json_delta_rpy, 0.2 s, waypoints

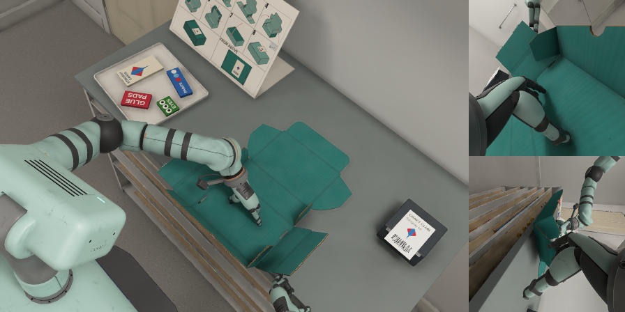R 403 -231 69, 72 -3 -69, 13 99 9, 60, tips 13 -10 103, 14 87 105, 5 37 63. L 484 0 11, 0 -1 -100, -9 100 -1, 59, tips 14 11 102, 13 -86 104, 5 -37 63. Base. Camera 77 -314 1110, 39 36 -85, 72 -69 4

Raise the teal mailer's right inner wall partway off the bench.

{"right": {"position": {"x": 1.5, "y": 4.2, "z": 4.2}, "rotation": {"roll": 0.4, "pitch": -0.1, "yaw": 0.0}, "grip": 0.75, "thumb": {"thumb_x": 0.0, "thumb_y": -0.3, "thumb_z": 0.4}, "index": {"index_x": -1.6, "index_y": 1.9, "index_z": -1.2}, "middle": {"middle_x": 0.0, "middle_y": -0.1, "middle_z": 0.0}}, "left": {"position": {"x": -0.7, "y": 1.7, "z": -8.9}, "rotation": {"roll": 0.2, "pitch": 0.2, "yaw": 0.2}, "grip": 0.56, "thumb": {"thumb_x": 3.0, "thumb_y": -6.1, "thumb_z": 1.9}, "index": {"index_x": 2.0, "index_y": 12.1, "index_z": 2.6}, "middle": {"middle_x": 0.0, "middle_y": -0.1, "middle_z": 0.0}}, "base": {"forward": 0.2, "left": 0.0, "turn_left": 0.0}}
